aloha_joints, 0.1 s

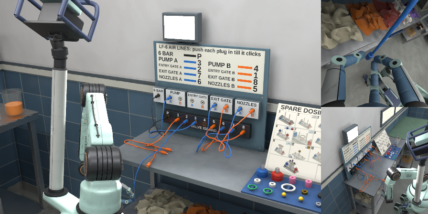R joints -61 56 119 -73 57 -92, 253 212 710, 50 -55 -66, -70 -71 7, 16, tips 0 -32 146, 6 3 146, -8 5 147. Torso joints 230. Base. Camera -728 -995 1677, 67 67 -32, 70 -71 -3
[-1.068, 0.986, 2.069, -1.276, 0.988, -1.610, 0.11, 0.000, -0.032, 0.146, 0.006, 0.003, 0.146, -0.008, 0.005, 0.147, 0.230, 0.000, 0.000, 0.000]

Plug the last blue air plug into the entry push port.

[-1.050, 0.984, 2.073, -1.296, 0.986, -1.607, 0.10, 0.000, -0.032, 0.146, 0.005, 0.003, 0.145, -0.006, 0.004, 0.146, 0.230, 0.000, 0.000, 0.000]
